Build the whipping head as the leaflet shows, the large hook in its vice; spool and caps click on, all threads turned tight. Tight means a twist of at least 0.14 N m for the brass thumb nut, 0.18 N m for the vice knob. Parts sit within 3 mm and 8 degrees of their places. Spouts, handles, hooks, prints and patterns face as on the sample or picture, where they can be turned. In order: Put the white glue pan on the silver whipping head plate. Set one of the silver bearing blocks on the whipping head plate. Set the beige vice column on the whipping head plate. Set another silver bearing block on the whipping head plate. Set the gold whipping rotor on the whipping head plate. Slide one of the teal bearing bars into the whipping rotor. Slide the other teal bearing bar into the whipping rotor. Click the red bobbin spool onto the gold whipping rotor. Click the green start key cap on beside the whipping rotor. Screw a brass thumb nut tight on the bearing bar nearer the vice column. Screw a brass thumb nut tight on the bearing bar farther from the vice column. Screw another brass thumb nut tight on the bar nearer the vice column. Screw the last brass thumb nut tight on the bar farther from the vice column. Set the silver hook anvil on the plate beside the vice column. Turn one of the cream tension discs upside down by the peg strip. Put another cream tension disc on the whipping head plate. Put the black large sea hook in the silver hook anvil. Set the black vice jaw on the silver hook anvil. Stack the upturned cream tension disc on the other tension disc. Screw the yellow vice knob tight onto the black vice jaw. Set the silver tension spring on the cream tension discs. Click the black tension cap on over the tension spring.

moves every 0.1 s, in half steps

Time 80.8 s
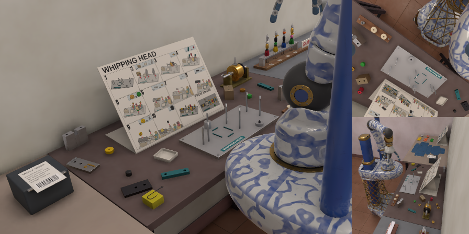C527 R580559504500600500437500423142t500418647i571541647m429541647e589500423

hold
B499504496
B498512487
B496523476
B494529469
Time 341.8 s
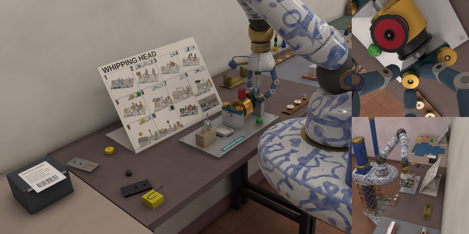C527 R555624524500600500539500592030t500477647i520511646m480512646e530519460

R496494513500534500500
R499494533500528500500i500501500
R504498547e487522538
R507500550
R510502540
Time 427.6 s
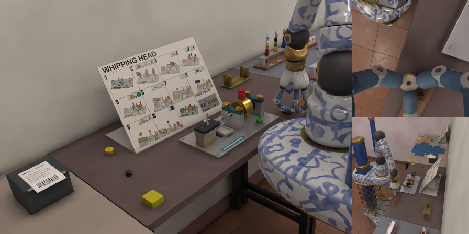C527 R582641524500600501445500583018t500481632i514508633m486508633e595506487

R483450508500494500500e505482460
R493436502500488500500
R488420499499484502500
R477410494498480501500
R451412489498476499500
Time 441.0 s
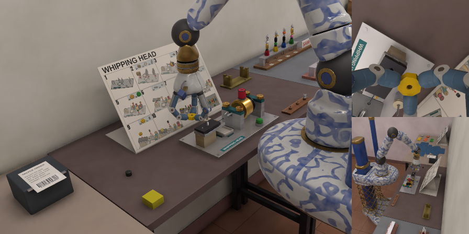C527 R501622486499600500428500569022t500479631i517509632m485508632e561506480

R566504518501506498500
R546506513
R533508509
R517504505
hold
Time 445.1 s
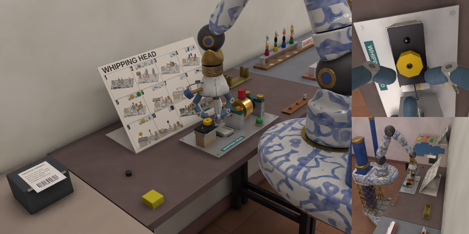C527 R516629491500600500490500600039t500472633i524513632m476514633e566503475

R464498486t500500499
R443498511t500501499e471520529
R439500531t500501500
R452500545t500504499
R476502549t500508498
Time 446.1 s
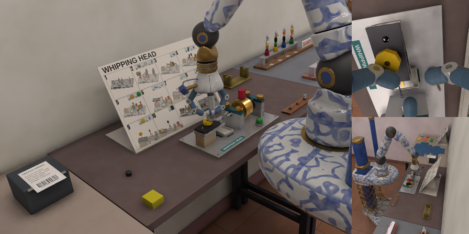C527 R514628496499600499491500600036t500477630i524513632m476514633e565505479

R527508454t500492505
R490502468t500496502
R464498486t500499500
R445498510t500501499
R440500529
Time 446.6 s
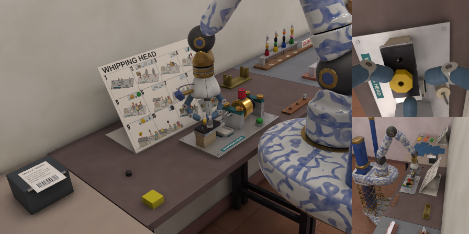C527 R509629491500600500490500599041t500469634i524513632m476514633e562505477

R452500545t500504499
R476502549t500508498
R509500534
R538500513t500501500
R559500489t500499500
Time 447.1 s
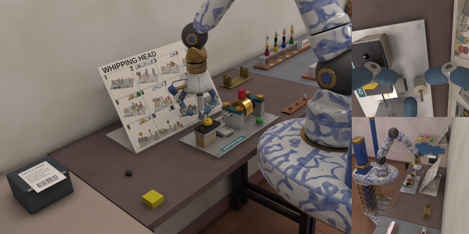C527 R506628499499600500491500600036t500477630i524513632m476514633e560507481

R575506471
R558508456t500494504
R525506453t500493505
R490500468t500497502e498498493
R464498486t500499500
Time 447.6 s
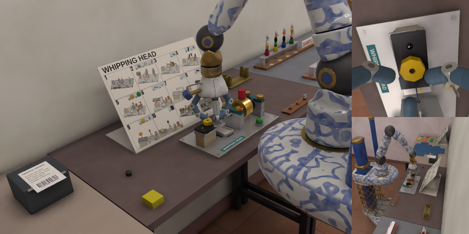C527 R514629490500600500490500599039t500472633i524513632m476514633e565503475

R445500512t500501499
R438500528
R452500545t500504499
R475502551t500508497
R510500532
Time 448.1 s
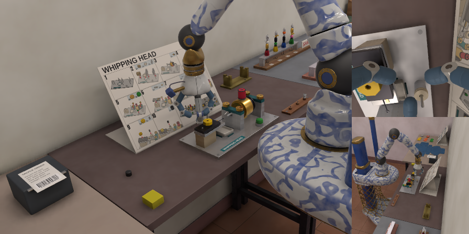C527 R503629499500600500490500599038t500473632i524513632m476514633e559508482

R538500513t500501500
R557500489
R573506470t500498501
R556508455t500494504
R527506454t500492505
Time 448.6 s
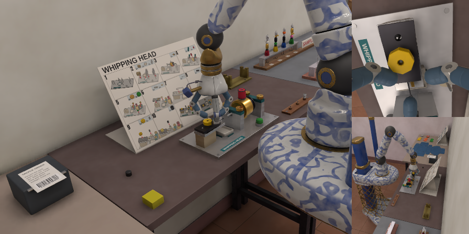C527 R515629493499600500490500600038t500474632i524513632m476514633e565504477

R490500468
R464498486t500499500
R445500510t500502499
R440500529
R452500545
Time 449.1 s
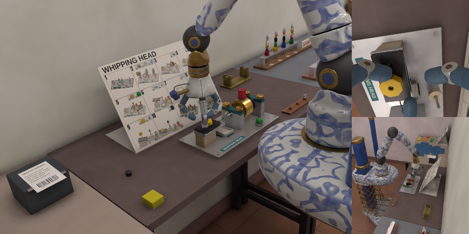C527 R506629492500600500490500599042t500467635i524513632m476514633e560506478

R476502549t500507497
R511500534e509506519
R538500513t500501500
R557500489t500499501
R573506470
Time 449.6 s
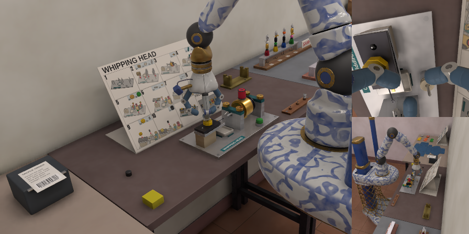C527 R511628498500600500491500600035t500479629i524513632m476514633e563506481

R556508455
R525508453t500493505
R486502461501496498500t500497502
R461498468501492498500t500499500
R466500482500494500500t500501499
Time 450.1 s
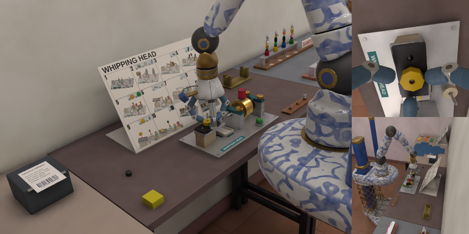C527 R511629488501600500487500599039t500472633i524514632m476514633e563504476

R485500494
hold
hold
R493500502500504500500
R485498508500506500500
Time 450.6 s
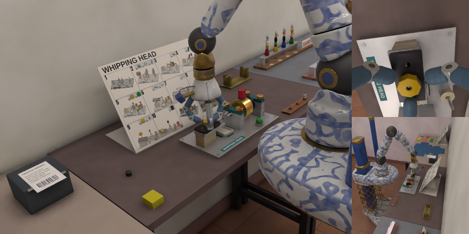C527 R509629488500600500488500599039t500473633i524514632m476514633e562505476

R474498526
R467500543
R471500550
R484502550
R512502532t500502499
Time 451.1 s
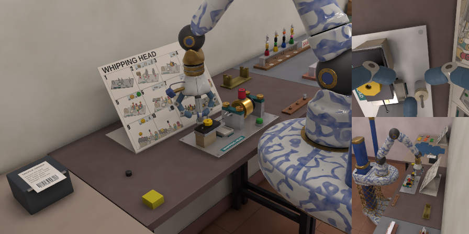C527 R503629499500600500489500599039t500473633i524514632m476514633e559508482

R536500512t500501500
R559500489
R575506471
R558508456t500494504
R525508453t500493505
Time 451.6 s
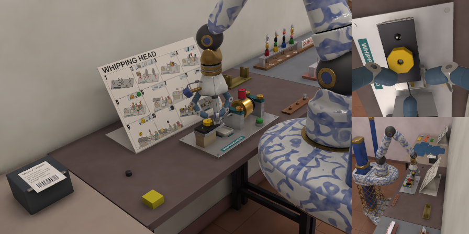C527 R515629494500600500490500599038t500474632i524514632m476514633e565504477

R491500466t500497502e498498493
R464498486t500499500e483508510
R445498512t500501499e470518525
R438500528
R452500545
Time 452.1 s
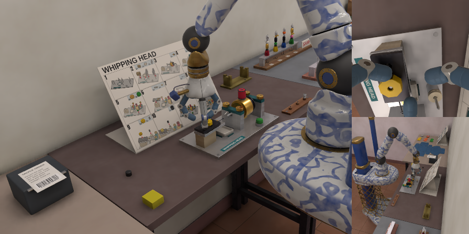C527 R505629493500600500489500599041t500469634i524514632m476514633e560506480

R478502550t500507497
R511500534t500504499
R536500512t500501500
R557502489
R575506471t500498501
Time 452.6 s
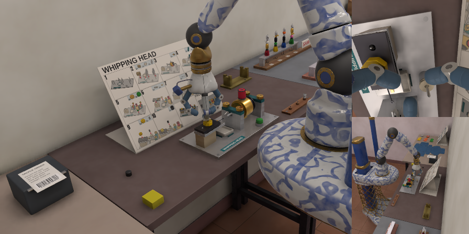C527 R510628498500600499490501600034t500479628i524514632m476514633e562506481

R558508456
R525506453t500492505
R490500468t500498502
R464498486
R443498509t500501499
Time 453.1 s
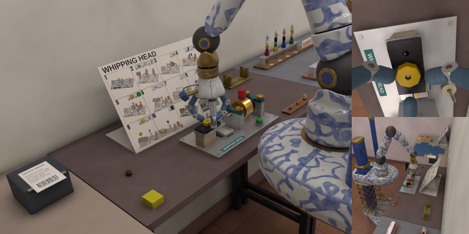C527 R511629491500600500489500599039t500472634i524514632m476514633e564504476

R438498528t500501499
R452500545
R476502549t500508497
R511500534
R537500515t500501500
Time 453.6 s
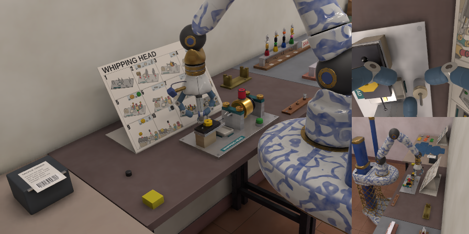C527 R504629499500600500490500599038t500474632i524514632m476514633e559508483

R557500491t500499500
R575506471t500498501e538478475
R558508456t500495504
R528508452t500493505
R487500459t500498502
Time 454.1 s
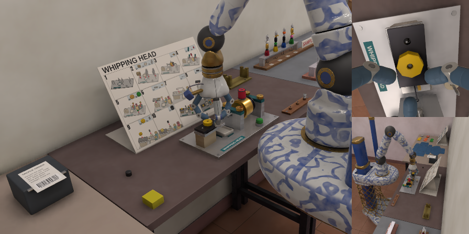C527 R515629491500600500490500599039t500472633i524514632m476514633e566504477

R461496470
R465498484t500501499
R485502494500492500500t500501499
R500502500500454500500
R502502501498412499500t500502500i498499500m502499500
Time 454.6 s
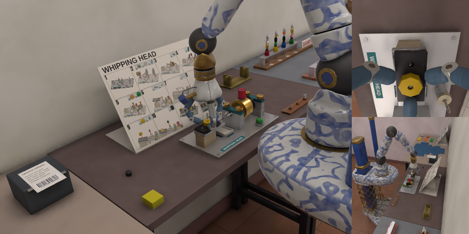C527 R510629488500600500468500595038t500473633i524514632m476514633e563505477

R500502500498390499500t500503499i497498499m504498499
R500502500500394500500t500502500i499499500m502499500e512508530
R500500500500436500500t500504500i496498500m504498500
Rm504498501
R500500500500500500500t500503500i496498500m504498500
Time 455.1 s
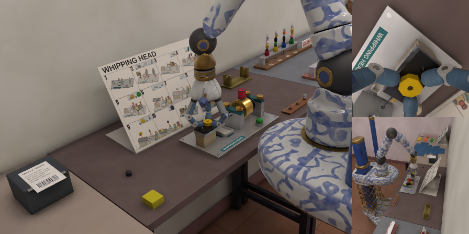C527 R510630488500600500421500561028t500478632i519511632m481511633e565506482

Rt500503500i496498500m504497500
Rt500503500i496498500m500500499
Rt500504500i500500501
Rt500501498i497498498m505497497
R499500502500502500500t500504497i492495495m510494495
Rt500504496i491495494m510494494
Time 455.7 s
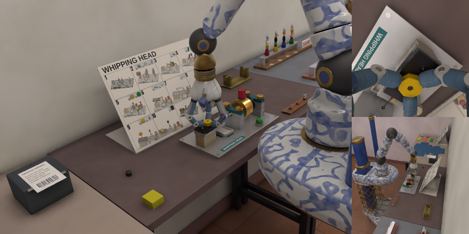C527 R510630488500600500421500562023t500480632i517510632m483509632e565506482

R500498500500504500500t500506497i490495494m510495495
hold
hold
R500498500500506500500t500506496
R500498500500518500500
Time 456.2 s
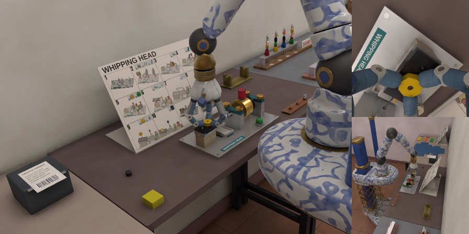C527 R510630488500600500424500566022t500480632i517509632m484509632e564506482

R500498500500530500500
R501498498500542500500
R501498498500550500500
R500500500500554500500m508494495
R500500500500554500500i489496493m509493494
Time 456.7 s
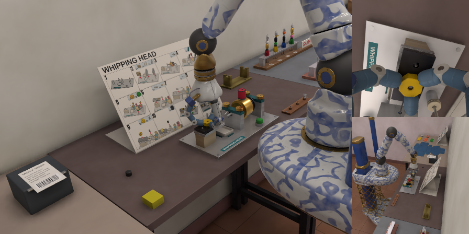C527 R510630488500600500457500590022t500480632i518508632m485510632e563505479

R498498499500554500500t500507496i487496492m510492493
R498498499500554500500t500508495i486495491m511492492
R500498500501554502500t500509494i485495490m511491491
R500498500501554502500
R498498499500554500500
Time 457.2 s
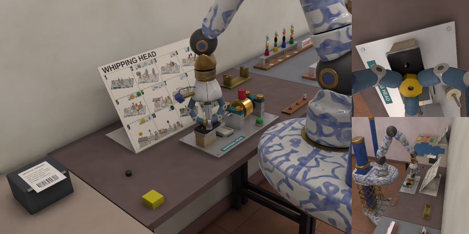C527 R510630488500600500504500600022t500480632i518508632m485511632e562504476

R498498499500554500500
R500498500500554500500
R500498500500552500500t500508495i484498490m510488491
R500496500500534500500i483500491m508486492
hold
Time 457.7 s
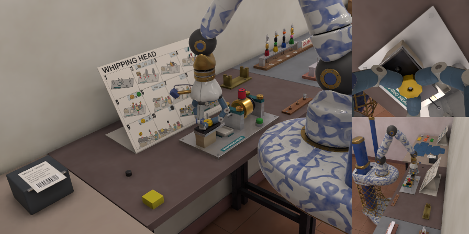C527 R510630488500600500541500591021t500481631i518505632m487513632e560504473

Ri483501491m508485492
hold
Rt500508496i482502490m508484491
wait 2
R502496499i482503490m508484491
hold
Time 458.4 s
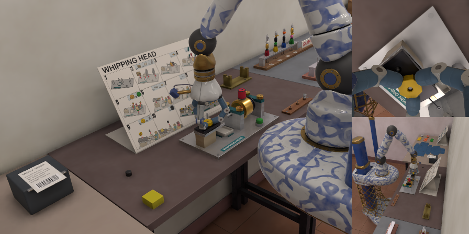C527 R510630488500600500541500591021t500481631i517505632m486512632e560504473

Ri481504490m507483491
hold
hold
R502500501500500500500
hold
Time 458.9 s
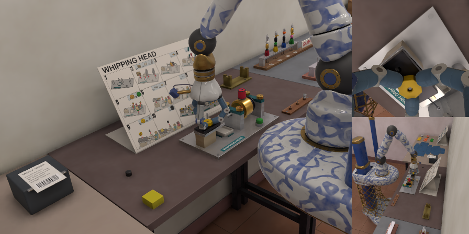C527 R510630488500600500540500591021t500481631i516506632m485511632e560504473

Ri482503489m508483490
R502498499
R500500500500500500500
hold
hold
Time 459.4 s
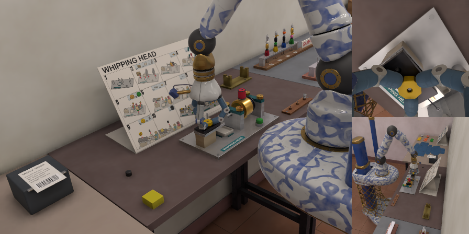C527 R510630488500600499539501592021t500481631i516507632m483511632e560504474

hold
R504496499502500501500t500505497i488501493m508488494
R504494499502498501500t500502499i496501498m502496498
R505494497502494501500t500499500i500501500m499500500
R504496499502482501500t500499500i501501500m499500500
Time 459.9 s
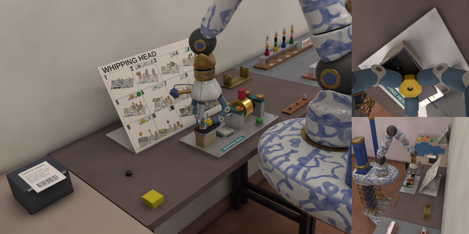C527 R510630488500600500536500593024t500480632i518507633m483512633e561504473

R502498499500446500500t500498500i500501499m498500500
R502498501501406498500t500498500i500502499m498501500
R502498501501386498500t500494500i505504499m495503500
R500498500500382500500t500498500i503502499m498501500
R500498500500382500500t500498500i503502499m498501500e515506529
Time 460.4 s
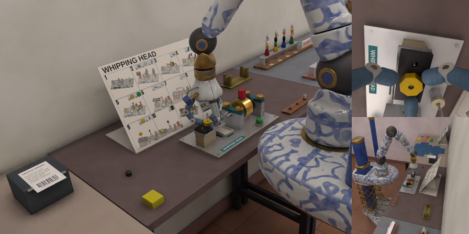C527 R510629488500600500451500587033t500475632i522511632m479513633e563504477

R500500500500390500500t500504501i498500501m502498500
R500500500500432500500t500506501i496499501m504497500
R500500500500478500500m504497500
Rt500504500i496498500m504497500
Rt500498500i495497500m500499500
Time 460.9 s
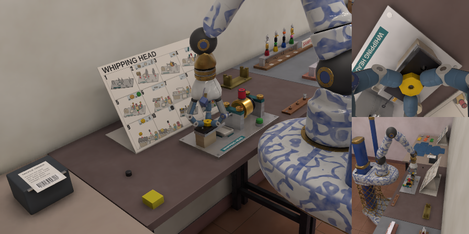C527 R510629488500600500421500561025t500480633i518510633m482510633e564505480

Rt500501499i496498498m503498498
R501500498500502500500t500506496i491495494m509495494
Rt500508495i490494492m511494492
Rt500506496
R502498501500504500500
R502500501500518500500t500507496i489493493m512493493
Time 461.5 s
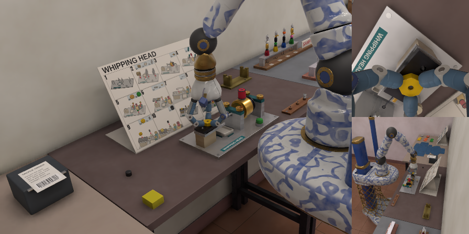C527 R510629488500600500422500562022t500482632i517510632m483510632e564505480

R500500500500536500500t500508495i487493491m513492492
R500500500500548500500t500507496i488494492m511493493
R500500500500552500500t500508495i486494491m511491492
R500500500500554500500t500509494i484495490m511490491
R498500499500552500500i483496490m510489491
